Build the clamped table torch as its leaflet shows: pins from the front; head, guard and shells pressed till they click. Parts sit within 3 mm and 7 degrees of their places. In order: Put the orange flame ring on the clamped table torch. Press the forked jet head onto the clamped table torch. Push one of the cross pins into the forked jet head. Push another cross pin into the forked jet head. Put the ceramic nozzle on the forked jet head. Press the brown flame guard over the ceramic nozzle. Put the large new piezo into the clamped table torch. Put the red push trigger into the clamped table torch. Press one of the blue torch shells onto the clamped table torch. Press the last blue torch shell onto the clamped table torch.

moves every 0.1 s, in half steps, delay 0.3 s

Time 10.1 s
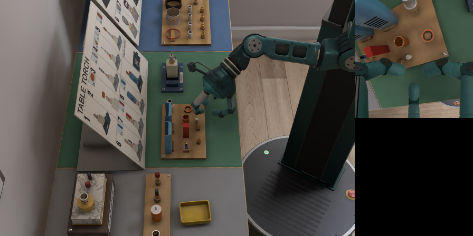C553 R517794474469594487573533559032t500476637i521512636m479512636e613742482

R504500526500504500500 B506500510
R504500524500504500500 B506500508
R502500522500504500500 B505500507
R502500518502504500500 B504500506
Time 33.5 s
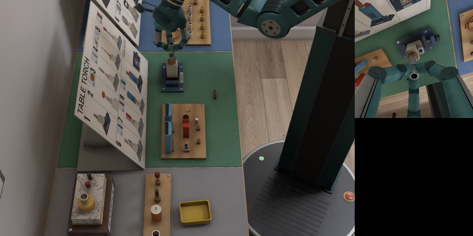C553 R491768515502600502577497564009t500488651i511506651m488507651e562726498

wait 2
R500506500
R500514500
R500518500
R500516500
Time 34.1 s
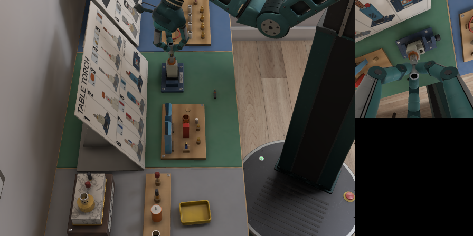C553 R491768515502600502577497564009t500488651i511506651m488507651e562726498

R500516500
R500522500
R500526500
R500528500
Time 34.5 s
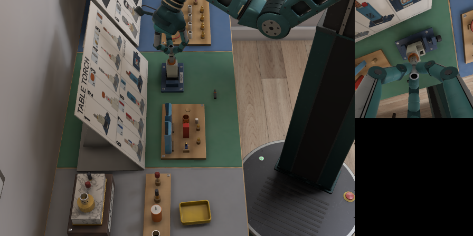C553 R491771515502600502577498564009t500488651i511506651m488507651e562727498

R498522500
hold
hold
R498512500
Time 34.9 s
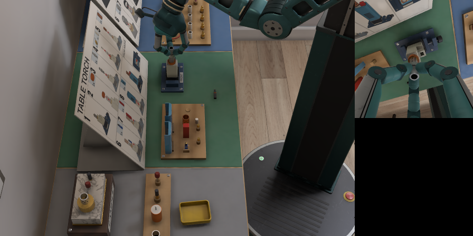C553 R491773515501600502577498564009t500488651i511506651m487507651e562727498

R498504500
R498500500
R498496502
hold
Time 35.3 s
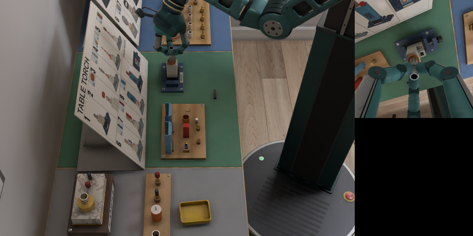C553 R491773515502600502577498564009t500488651i511506651m488507651e562727498

R500496500
hold
hold
Rt500519489i477487483m523487484
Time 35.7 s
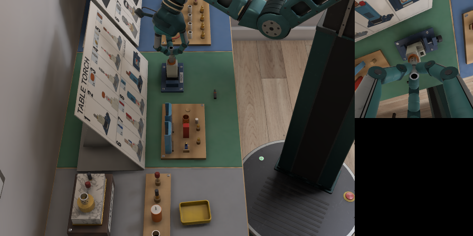C553 R491772515502600502577497564009t500488651i511506651m488507651e562727498

Rt500507497i492495496m508495496
Rt500499500i501500500m499500500
Rt500499500
Rt500498499i501501499m499501499
Rt500498499i501501499m499501499
R500500500t500494500i505503500m496502500
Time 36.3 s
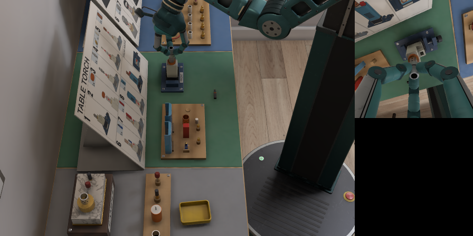C553 R491772515502600502577497564013t500486652i512507652m486508652e562727498

Rt500494501i506503501m495503501
Rt500495501
Rm499501501
R500500500
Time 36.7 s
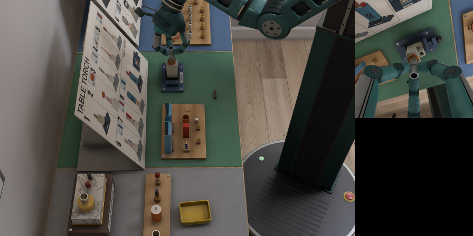C553 R491772515502600502577498564022t500481652i516509652m482510652e562727498

R500492500t500499500
R500482500
R500470500
R500466500
R500476500
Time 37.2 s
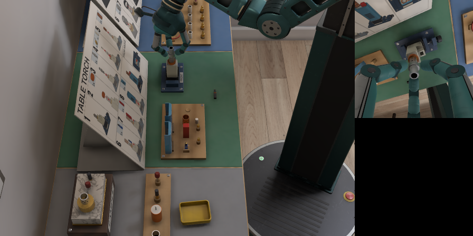C553 R491771515502600502577497564027t500479652i518511652m481511653e562726498

hold
hold
hold
R505482488500498500500t500505500i496498500m505497500
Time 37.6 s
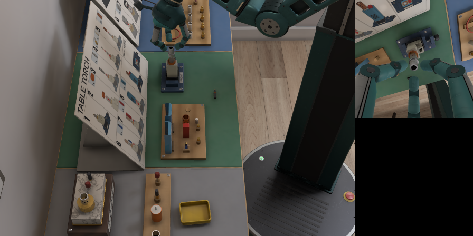C553 R491765515502600502577498564027t500478652i518511652m481511653e561726499

R511470471500494504500
R525492444503478514500t500505500i496498500
R537524420506462524500t500503499i496498498m504497498
R541542414511444531500t500513494i484491491m517490490
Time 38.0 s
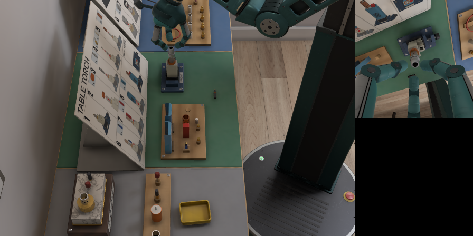C553 R492762512501600502576498565021t500482652i516509652m484509653e562727497

R537546420515434535500t500503499i496498498m504498498
R534546427516426527500t500510495i487493493m513493493
R530546429515422513500t500495503i506503504m493504504
R526546429511422493500t500502499i497498499m503498499
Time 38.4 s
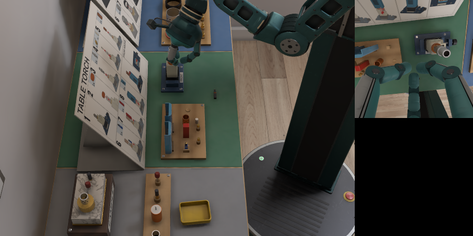C553 R500770493475597506539505592002t500490650i508505649m493504649e578737487

R526548425510424479500t500495503i506503504m494504504
R527552421510428477500
R531556419508438477500
R526554433504460472500t500498501
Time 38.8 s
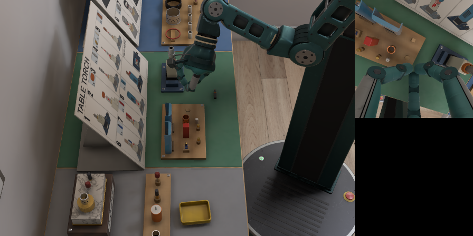C553 R505779480476597501490497599003t500489650i508505650m492504650e580738483

R518550452501480468500
R506532477500494478500
R501516494
R500504500500500498500
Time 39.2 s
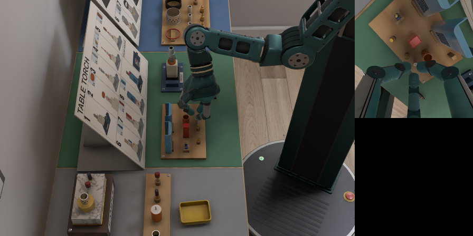C553 R511791465496600500458499591012t500486652i513507652m488507653e572735479

hold
hold
hold
R500510498
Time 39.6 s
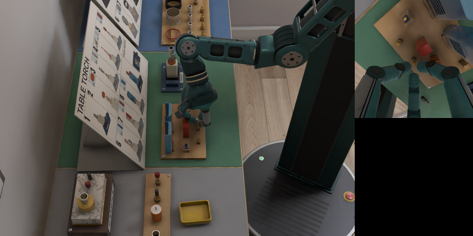C553 R511793465501600500457500590012t500485652i513507652m488507653e570734478

R498520498
R500524498
R500520500500500502500
R500514500
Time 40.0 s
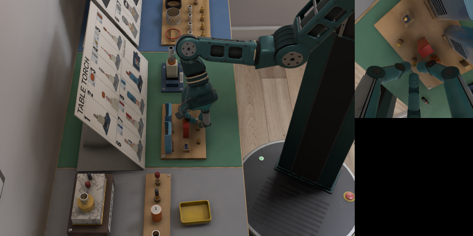C553 R511795464501600500457500590012t500485652i513507652m488507653e569734478

R500510500
hold
hold
hold
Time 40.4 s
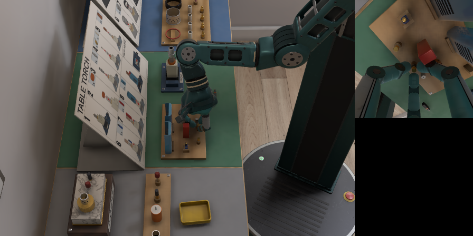C553 R511798464500600500457500590012t500485652i513507652m488507653e570734478

Rt500505500i496498500m504497500
hold
Rt500505500i495497500m505497500
Rt500505500i495497500m505497500
Rt500503498i496498497m504497497
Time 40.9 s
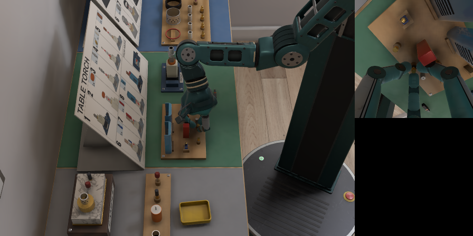C553 R511798464500600500457500590007t500489653i511506653m490506653e570734478

Rt500506496i492495494m508495494
Rt500508494i488493491m512493491
Ri489494493m511494493
R500496500t500508496i490494494
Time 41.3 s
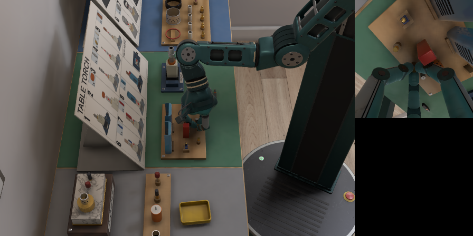C553 R511798464500600500457500590004t500490652i509505652m491505652e570734478

R500492500
R500486500
R500482500
R502478500
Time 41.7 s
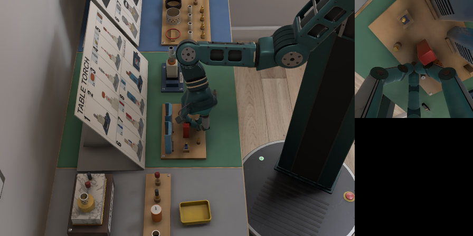C553 R511797464500600500457500590003t500490652i509505652m492505652e570734478

R502476500
R500480500
hold
hold
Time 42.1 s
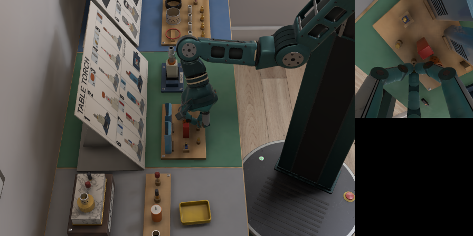C553 R512793464500600500457500590003t500490652i509505652m492505652e570734478

hold
R499486516499500514500
R501472538499500532500
R502472568500498548500
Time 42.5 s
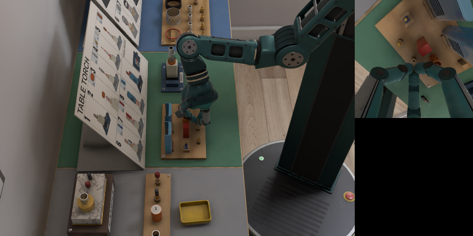C553 R511792464500600500457500590003t500490652i509505652m492505652e570734478

R502480588501496560500
R502488590502496572500
R503492582505496580500
R502496572505496582500
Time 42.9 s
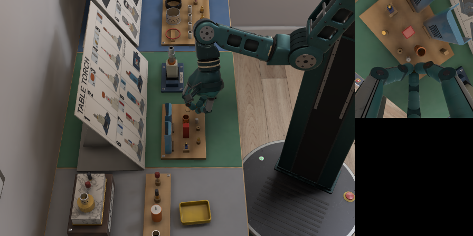C553 R510786480461592499459484590003t500490652i509505652m492505652e586739481

R502498564505496580500
R499500560505498574500
R497500558506500568500
R496500565506500564500
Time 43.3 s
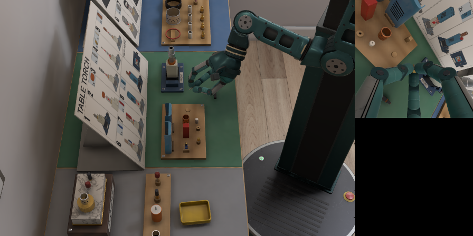C553 R509784493421561498470464588003t500490652i509505652m492505652e607742477

R492500569505500560500
R484498570504502544500
R477496560502502526500
R479498536501500512500
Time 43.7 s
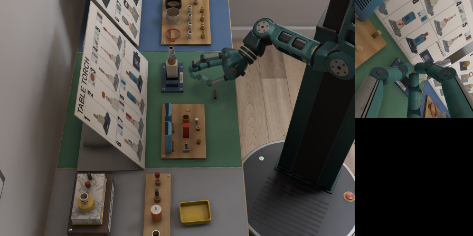C553 R508783507402518499490452587003t500490652i509505652m492505652e606742478

R487500511
hold
hold
hold
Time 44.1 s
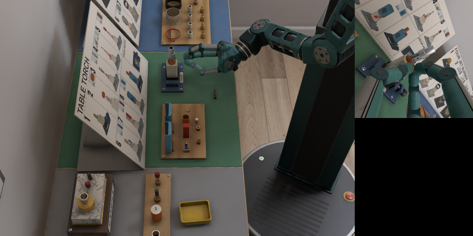C553 R503782515400505499497450587003t500490652i509505652m492505652e599741486

hold
R494502499
R488502499
R486500499
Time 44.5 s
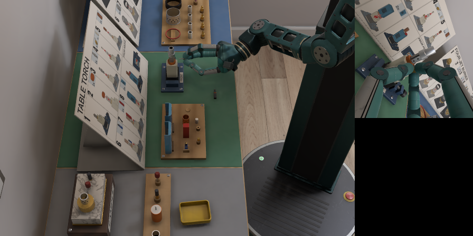C553 R504782515400505499497450587003t500490652i509505652m492505652e600741486

R486500499
R486500499
R488500499
R492500501
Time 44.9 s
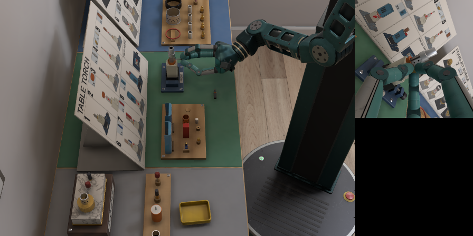C553 R501783515400506499497450587003t500490652i509505652m492505652e598741487

hold
Ri491493494m509494494
Ri491493494m509494494
Ri491493494m509494494
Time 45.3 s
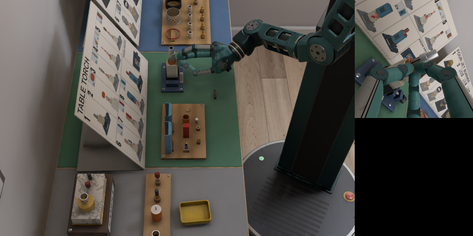C553 R499783515400506499497450587003t500490652i509505652m492505652e597741488

R494500499i491493494m510494494
R490500499i491493494
R492500501i491493494
Ri491493494
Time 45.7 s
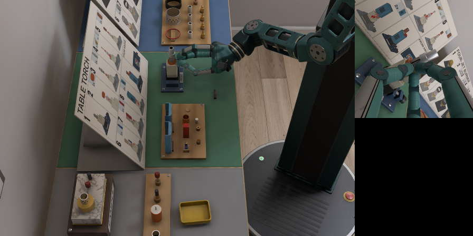C553 R499783515400506499497450587003t500491652i509505652m492505652e597741488

Ri491493494
Ri491493494
Rt500506497i493495496m507495496
Rt500502499i498498499m502498499
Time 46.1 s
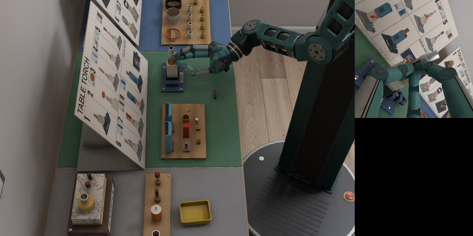C553 R498783515400506499497450587003t500490652i509505652m492505652e596741488

Rt500499500i501500500m499500500
Rt500499500m499501500
Rt500498500i501501500m498501500
Rt500498500i502501500
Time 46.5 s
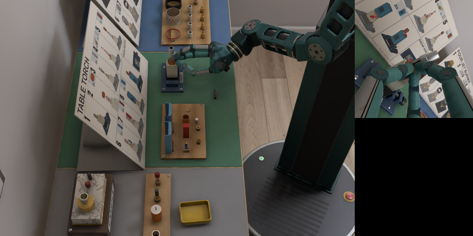C553 R498783515400506499497450587006t500489652i510506652m490505652e596741488

Rt500498500m498501500
Rt500498500
Rt500498500m498501500
R510500499i501501500
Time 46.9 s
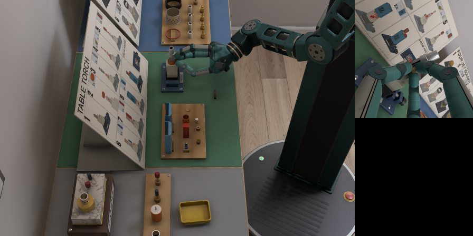C553 R498783515400506499497450587009t500487652i512507652m489506652e596741488

R518498498
R514498499
R506500499
hold
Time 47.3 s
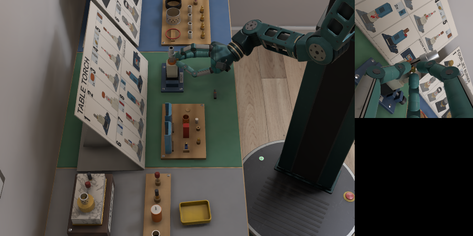C553 R499782515400506499497450587013t500485652i513507652m487507652e597741487

hold
Rt500499500
hold
Rt500504500i496498500m504498500
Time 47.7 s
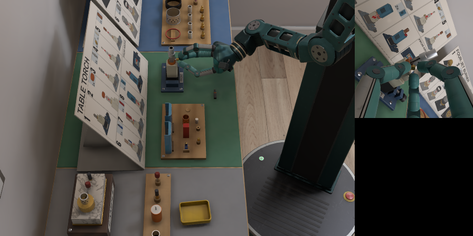C553 R500782515400506499497450587013t500485652i513508652m487507652e598741487

hold
Ri496498500m504498500
Rt500504500i496498500m505497500
Rt500504500i496498500
Rt500504500i496498500m505497500
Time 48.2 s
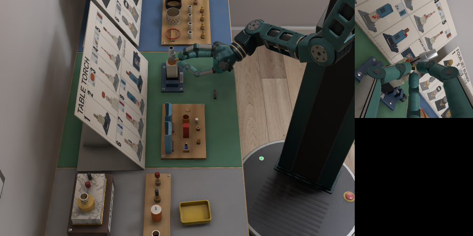C553 R500782515400506499497450587007t500488652i510506652m490506653e598741487

Rt500505500i496497500
Rt500503499i496498498m505497498
R498500500t500505498i494496497m507496496
R494500501t500505497i493496496m508496496
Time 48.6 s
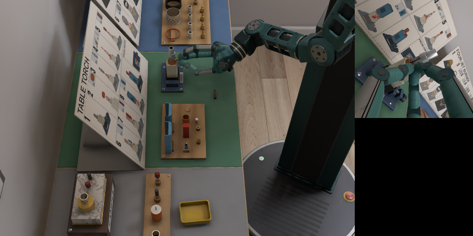C553 R500782515400506499497450587000t500491653i508504653m493504654e598741487

R490500501
R490500499
R492500499t500516491i479488486m522488485
Rt500514492i482490488m519489487
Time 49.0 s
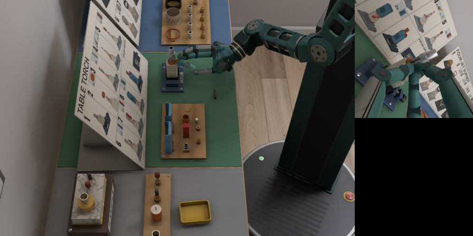C553 R499782515400505499497450587000t500492653i507504653m494504654e597741488

Rt500509496i488493493m513493492
Rt500506497i492495495m509495494
hold
R502500500t500505497i493496496m508495495
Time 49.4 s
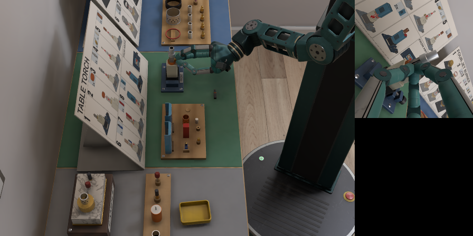C553 R499783515400506500497450587000t500493652i506503653m494503653e597741488

R508500499t500500498i498499497m502499497
R520500500t500494500i505503499m496503499
R532500499t500493500i507504499m493504499
R528500500i506503500
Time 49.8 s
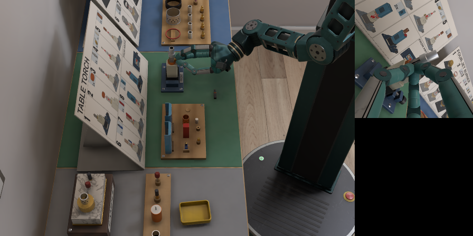C553 R499783515400506499497450587000t500492653i507504653m494504653e597741488

R514500501
hold
hold
hold
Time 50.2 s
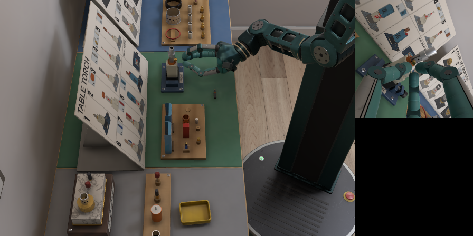C553 R504783515400506499497450587012t500486652i512507652m488507652e600742485

hold
R512496481506500497500t500501500
R525494460515498493500t500500501m501500500
R523496440536494481500t500499500
